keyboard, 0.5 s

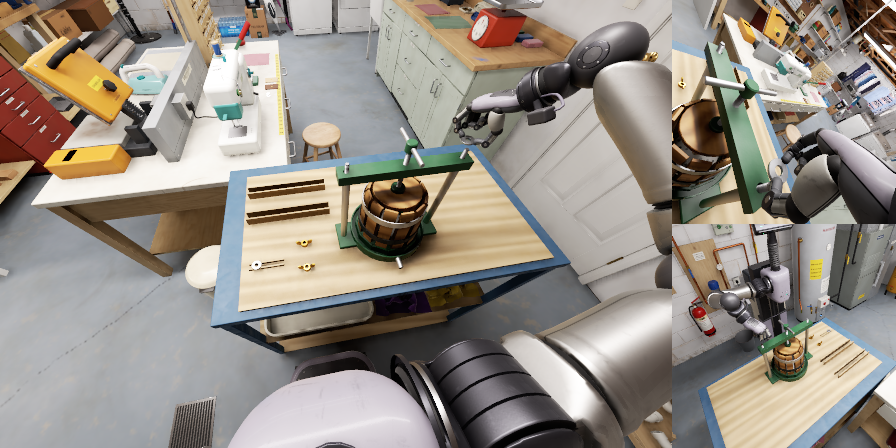R 276 299 414, -2 100 -1, -61 0 79, 12, tips 14 22 90, 15 56 93, 5 38 54, -9 36 48. Base. Head -10 56. Camera 1488, 0 83 56, 100 0 0

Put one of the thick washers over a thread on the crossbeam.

> d7 f9 w3 q1 x12
